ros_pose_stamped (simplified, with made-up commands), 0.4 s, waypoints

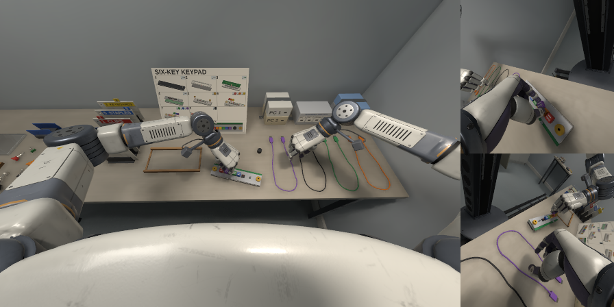R 437 -269 92, 0 0 -100, -26 97 0, 16, tips 14 25 124, 15 69 125, 6 44 74, -10 40 66, -22 39 59. L 390 15 67, 0 0 -100, 57 82 0, 3, tips 15 -34 124, 16 -60 125, 7 -45 63, -10 -42 56, -22 -41 51. Base. Head 0 58. Camera 119 0 629, 53 0 -85, 0 -100 0
right_pose: {position: {x: 0.4374, y: -0.2687, z: 0.0920}, orientation: {x: 0.131, y: -0.991, z: 0.001, w: 0.001}}
right_gripper: {position: 0.0161}
right_thumb: {thumb_x: 0.0144, thumb_y: 0.0249, thumb_z: 0.1241}
right_index: {index_x: 0.0150, index_y: 0.0685, index_z: 0.1252}
right_middle: {middle_x: 0.0062, middle_y: 0.0435, middle_z: 0.0739}
right_ring: {ring_x: -0.0098, ring_y: 0.0404, ring_z: 0.0659}
right_little: {little_x: -0.0215, little_y: 0.0391, little_z: 0.0592}
left_pose: {position: {x: 0.3904, y: 0.0147, z: 0.0668}, orientation: {x: 0.298, y: 0.954, z: 0.001, w: 0.002}}
left_gripper: {position: 0.0032}
left_thumb: {thumb_x: 0.0151, thumb_y: -0.0340, thumb_z: 0.1242}
left_index: {index_x: 0.0157, index_y: -0.0597, index_z: 0.1252}
left_middle: {middle_x: 0.0065, middle_y: -0.0446, middle_z: 0.0628}
left_ring: {ring_x: -0.0104, ring_y: -0.0422, ring_z: 0.0559}
left_little: {little_x: -0.0219, little_y: -0.0413, little_z: 0.0511}
base: {forward: 0.0000, left: 0.0000, turn_left: 0.000}
head: {pan: 0.001, tilt: 1.013}

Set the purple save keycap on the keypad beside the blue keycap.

right_pose: {position: {x: 0.4373, y: -0.2688, z: 0.0920}, orientation: {x: 0.130, y: -0.991, z: 0.000, w: 0.001}}
right_gripper: {position: 0.0160}
right_thumb: {thumb_x: 0.0146, thumb_y: 0.0243, thumb_z: 0.1241}
right_index: {index_x: 0.0148, index_y: 0.0680, index_z: 0.1251}
right_middle: {middle_x: 0.0060, middle_y: 0.0437, middle_z: 0.0737}
right_ring: {ring_x: -0.0099, ring_y: 0.0404, ring_z: 0.0660}
right_little: {little_x: -0.0208, little_y: 0.0393, little_z: 0.0583}
left_pose: {position: {x: 0.3825, y: -0.0448, z: 0.0676}, orientation: {x: 0.672, y: 0.741, z: 0.000, w: 0.002}}
left_gripper: {position: 0.0000}
left_thumb: {thumb_x: 0.0162, thumb_y: -0.0479, thumb_z: 0.1197}
left_index: {index_x: 0.0178, index_y: -0.0472, index_z: 0.1207}
left_middle: {middle_x: 0.0065, middle_y: -0.0447, middle_z: 0.0628}
left_ring: {ring_x: -0.0107, ring_y: -0.0425, ring_z: 0.0556}
left_little: {little_x: -0.0214, little_y: -0.0409, little_z: 0.0514}
base: {forward: 0.0000, left: 0.0002, turn_left: 0.000}
head: {pan: 0.002, tilt: 1.013}
